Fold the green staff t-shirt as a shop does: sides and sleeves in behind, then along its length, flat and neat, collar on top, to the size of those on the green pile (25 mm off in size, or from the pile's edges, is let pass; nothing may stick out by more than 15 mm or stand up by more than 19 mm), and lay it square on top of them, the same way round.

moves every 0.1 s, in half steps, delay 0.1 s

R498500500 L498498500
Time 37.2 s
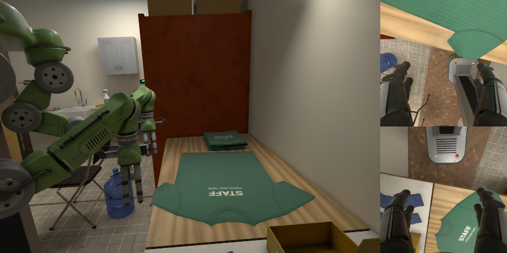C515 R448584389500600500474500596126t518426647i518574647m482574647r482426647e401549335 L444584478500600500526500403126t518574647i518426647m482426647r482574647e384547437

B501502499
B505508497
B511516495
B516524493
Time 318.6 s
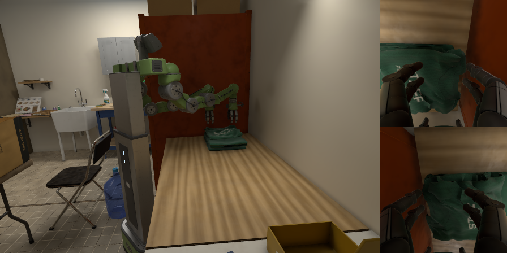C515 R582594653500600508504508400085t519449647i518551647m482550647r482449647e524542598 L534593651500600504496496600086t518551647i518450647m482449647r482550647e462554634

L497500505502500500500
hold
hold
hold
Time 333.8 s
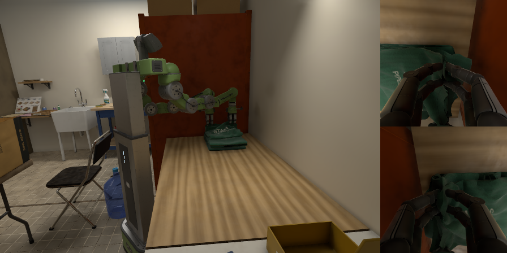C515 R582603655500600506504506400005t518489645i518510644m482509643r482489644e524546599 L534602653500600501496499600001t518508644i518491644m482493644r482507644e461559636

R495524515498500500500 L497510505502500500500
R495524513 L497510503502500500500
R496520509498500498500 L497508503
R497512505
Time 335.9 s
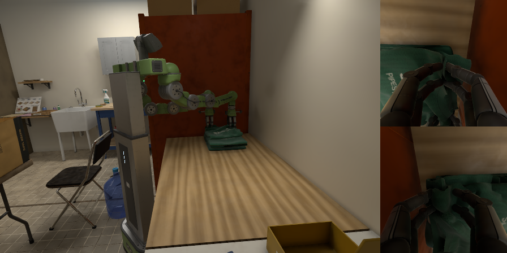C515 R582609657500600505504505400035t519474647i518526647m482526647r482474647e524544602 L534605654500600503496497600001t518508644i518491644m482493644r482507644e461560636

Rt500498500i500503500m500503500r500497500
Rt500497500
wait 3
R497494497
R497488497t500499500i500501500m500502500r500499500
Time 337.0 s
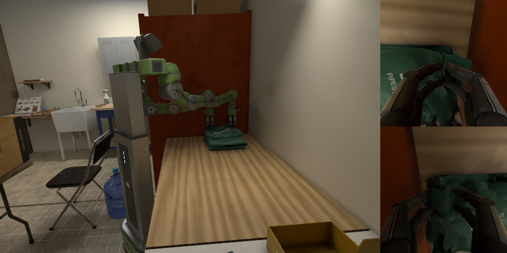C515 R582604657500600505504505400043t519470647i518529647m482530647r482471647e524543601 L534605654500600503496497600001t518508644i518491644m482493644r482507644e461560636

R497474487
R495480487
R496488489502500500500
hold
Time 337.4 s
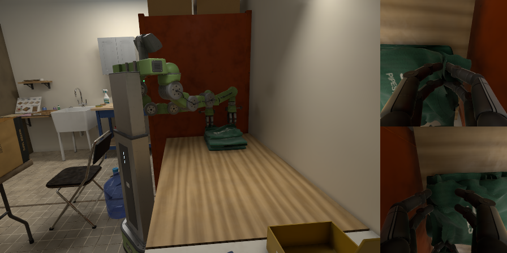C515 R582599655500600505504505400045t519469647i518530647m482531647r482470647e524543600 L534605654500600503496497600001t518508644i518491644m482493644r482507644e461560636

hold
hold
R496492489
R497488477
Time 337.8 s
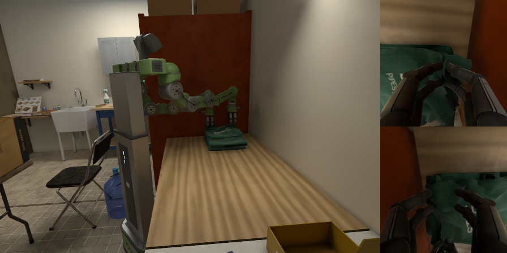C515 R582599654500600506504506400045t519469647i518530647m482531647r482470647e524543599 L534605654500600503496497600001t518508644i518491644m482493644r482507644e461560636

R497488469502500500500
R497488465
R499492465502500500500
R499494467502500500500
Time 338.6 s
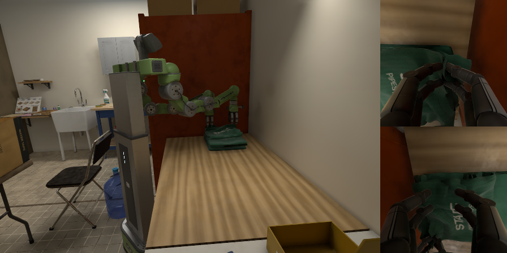C515 R582597644500600508504508400045t519469647i518530647m482531647r482470647e522548592 L534605654500600503496497600001t518508644i518491644m482493644r482507644e461560636

hold
hold
R496502501
R495506503t500501500i500498500m500499500r500502500
R495512505498500500500i500499500r500501500
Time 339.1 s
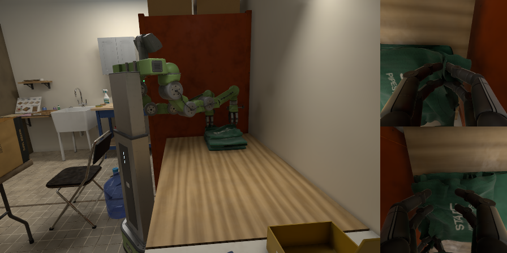C515 R582597644499600508504508400044t519469647i518530647m482531647r482470647e522549592 L534604654500600503496497600001t518508644i518491644m482493644r482507644e461560636

R496516509496500499500t500502500i500498500m500498500r500502500
R496520509494500499500t500503499i500495499m500495499r500505499
R494524509t500502500i500498500m500498500r500502500
R494526507496500499500t500502500i500496499m500497500r500504499
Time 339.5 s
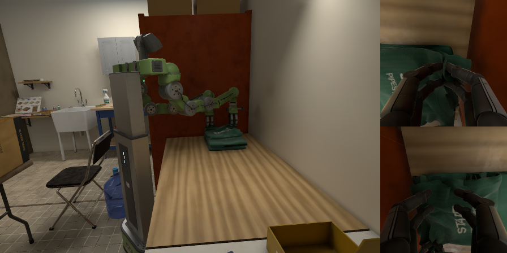C515 R582602646500600505504505400038t519472646i518526646m482527646r482473646e522549594 L534605654500600503496497600001t518508644i518491644m482493644r482507644e461560636

R497526505496500499500t500506499i500492498m500492498r500508498
R498526502496500499500t500501500i500501500m500499500r500499500
R496526501496500499500
R496524501496500499500m500504501r500495501
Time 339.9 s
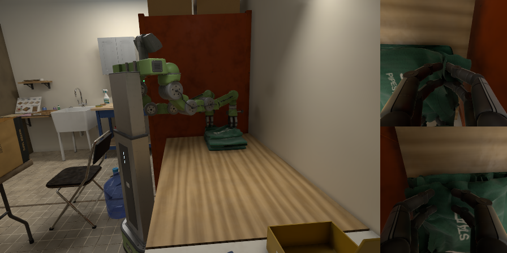C515 R582608647499600502504502400034t519474646i518525646m482525646r482475646e523550596 L534605654500600503496497600001t518508644i518491644m482493644r482507644e461560636

R496522501496500499500
R496516499
R498510500
hold
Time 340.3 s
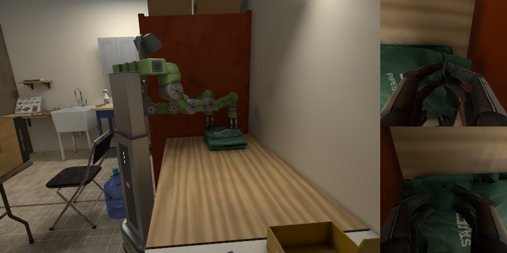C515 R582612647500600500504500400037t519474646i518527646m482527646r482474646e523551597 L534604654500600503496497600001t518508644i518491644m482493644r482507644e461560636

Rt500499501
Rr500498501
Rt500501500i500497500m500497500r500502500
R497502497t500507498i500489498m500490498r500509498
Rt500512496i500483495m500484495r500516495
R497500497498500500500t500510497i500486496m500486496r500513496
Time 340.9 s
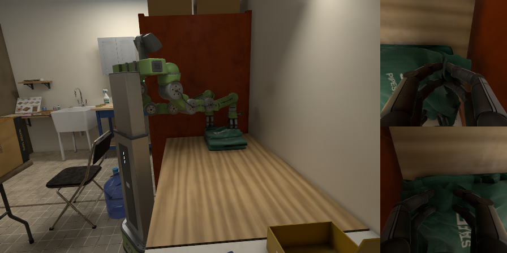C515 R582612647500600500504500400023t519480645i518519645m482519645r482481644e523551596 L534605654500600503496497600001t518508644i518491644m482493644r482507644e461560636

Rt500506499i500492498m500492498r500508499
Rt500501501i500499501m500499501r500501501
R495498497t500499502i500503502m500501502r500499502
Rm500502502r500498502
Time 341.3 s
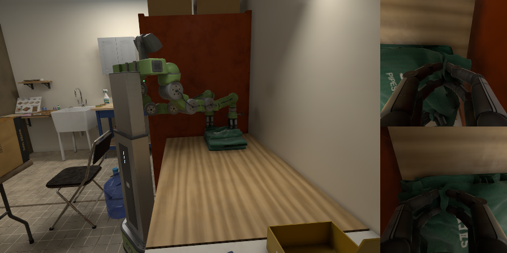C515 R582612647500600499504499400011t519485644i518512643m482514644r482487644e523551597 L534604654500600503496497600001t518508644i518491644m482493644r482507644e461560636

R497500497t500497502i500505502m500503502r500497502
Rt500496501i500506502m500505502r500495502
Rt500498501i500504502m500503501r500496501
R497498497r500496502
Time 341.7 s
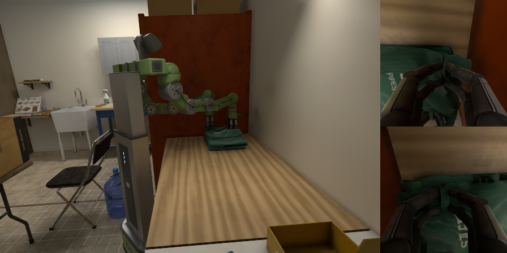C515 R582612647500600499504499400019t519482646i518517646m482517646r482484646e523551597 L534605654500600503496497600001t518508644i518491644m482493644r482507644e461560636

Rt500501500i500498500m500498500r500501501
Rt500507497i500490496m500489496r500510497
R497498497t500513495i500482493m500481493r500518493
Ri500483493m500482493r500517493
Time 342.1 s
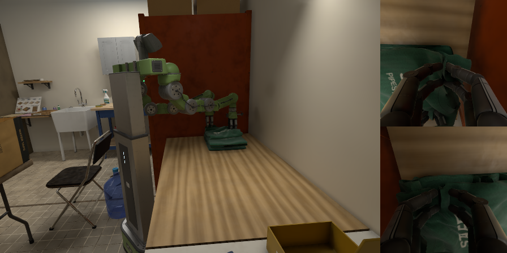C515 R582612646500600499504499400012t519485645i518513645m482513645r482487645e523551596 L534604654500600503496497600001t518508644i518491644m482493644r482507644e461560636

Rt500512496i500483493m500482492r500518492
Rt500509497i500487495m500485494r500515493
R497498497t500513495i500483492m500480491r500520490
hold
Rt500517492i500477487m500475486r500526486
hold
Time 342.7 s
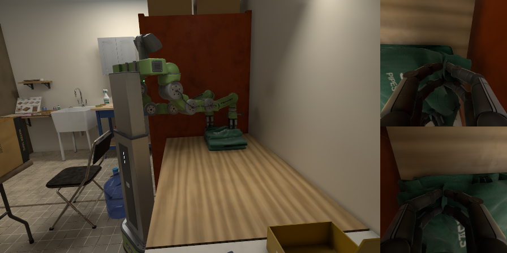C515 R582612646500600499504499400000t519492644i518507643m482507644r482491644e523551596 L534604654500600503496497600001t518508644i518491644m482493644r482507644e461560636

R497498497t500518490i500474485m500473484r500529484
R497498495t500519490r500529483
Ri500473484
Rm500472483r500529483
hold
hold
Rr500530483
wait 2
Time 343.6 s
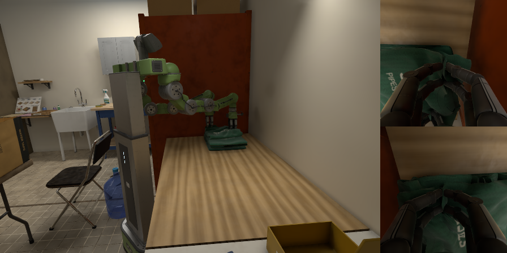C515 R582612646500600499504499400000t519492644i518507644m482507644r482492644e522551596 L534604654500600503496497600001t518508644i518491644m482493644r482507644e461560636

hold
R496496499 L498496500
R497492497502500498500 L497492497
R497484495504500499500 L497486495498500500500
R497478493504500501500m500471483 L497482495
R497474493506500501500 L497476493496500499500
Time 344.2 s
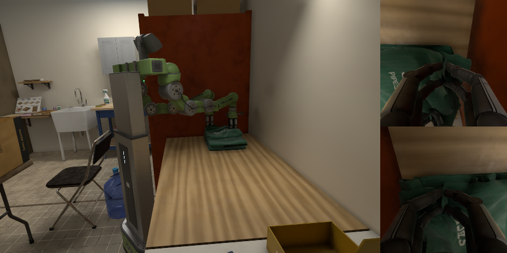C515 R582610645500600502503502400000t519492644i518507644m482508644r482492644e522552595 L534602653500600502496498600001t518508644i518491644m482493644r482507644e461559636

R498470491506500499500 L498474491
R496470489506500499500r500530482 L498474489496500499500
R498470489506500499500 L499474487496500499500
R497474487508500502500 L497476487496500501500
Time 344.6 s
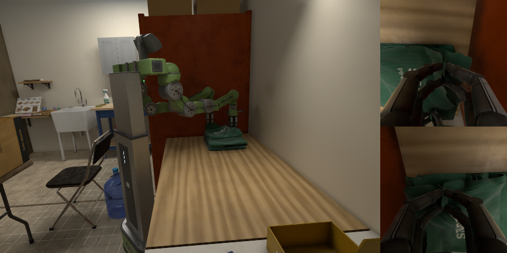C515 R582603643500600507503507400000t519492644i518507644m482507644r482492645e521552592 L535597651501600499496501600001t518508644i518491644m482493644r482507644e461555636

R497474485508500502500 L497476487496500501500
R498476481506500501500 L497478485496500499500
R498476481506500501500 L497478485496500499500
R498478481506500499500 L497480485496500499500
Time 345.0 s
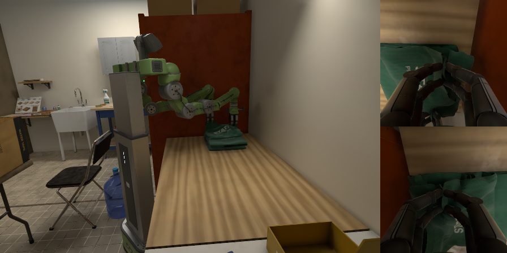C515 R582599640500599512503512401000t519492644i518507644m482507644r482492645e521553588 L535593648501600497496503600001t518508644i518491644m482493644r482507644e461552635

R498484481506500501500 L497484487496500499500
R499488485504500501500 L498488491
R497492493 L497492493498500502500
R497496497
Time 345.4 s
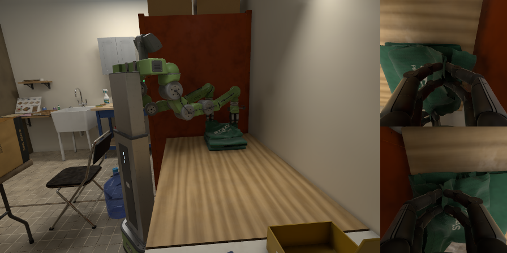C515 R582597638500599515503515401000t519492644i518507644m482507644r482492645e520554585 L535590646500600495496505600001t518508644i518491644m482493644r482507644e461549635

hold
hold
hold
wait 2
R497496497 L497494497
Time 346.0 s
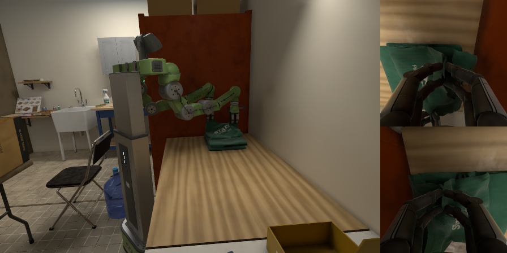C515 R582597637499599515503515401000t519492644i518507643m482507644r482492645e520554585 L535590646500600494496506600001t518508644i518491644m482493644r482507644e462549635

R497494495502500500500 L497490495
R498488491504500501500 L498482491498500500500
R497484487504500499500 L497476485496500499500
R498480483506500499500 L499468477494500499500
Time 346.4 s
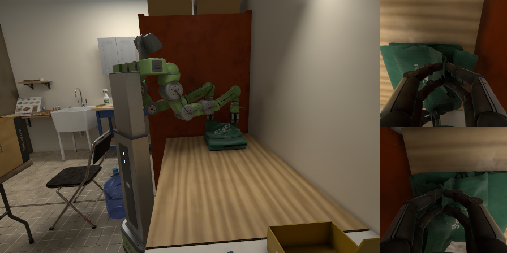C515 R582595636499599517503517402000t519492644i518506643m482507644r482492645e520554584 L535587644500600493496507600001t518508644i518491644m482493644r482507644e462547634

R498478479508500500500 L498462473494500499500
R499476475508500502500 L497458469494500499500
R498478473508500502500 L497460467494500501500
R498478473508500500500 L500462463494500501500
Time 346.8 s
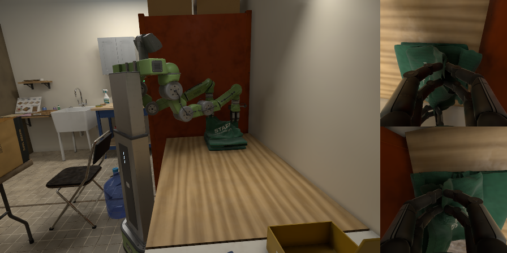C515 R582590631499597523503523403000t519492644i518506643m482507644r482492645e519554580 L535579638501599489496511599001t518508644i518491644m482493644r482507644e461540632

R498482471508500500500t500520489 L500466463494500501500
R498484471506500501500 L498468461494500499500
R498484471506500501500 L498472461494500499500e508492491
R498486469506500501500e502504490 L499474459492500498500e506492489
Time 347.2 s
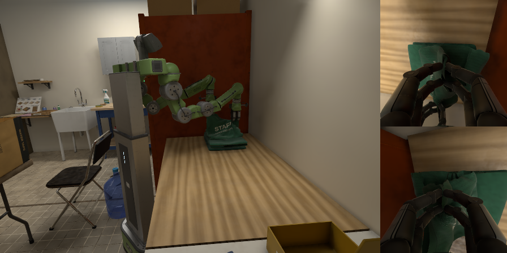C515 R582587625499596528503528404000t519492644i518506643m482507644r482491645e519555575 L535573629501599485496515599001t518508644i518491644m482493644r482507644e462536630

R499486467508500502500 L499478457492500500500e506486489
R499488465508500500500 L499478455492500500500e507488487
R497490465506498499500e499508487 L498482453492500500500e507494487
R497492465504498501500 L498482454494500499500e505496487
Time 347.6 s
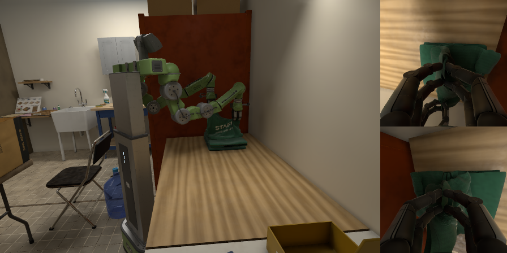C515 R583585618499594533504533406000t519492645i518506643m482507644r482491645e518557570 L536569620501598480496520598001t518508644i518491645m482493644r482507644e462534627

R499492467506500501500 L499484457494500499500
R498494473 L498490463494500499500
R499496477504500501500 L498494471494500499500
R499496485 L496494479
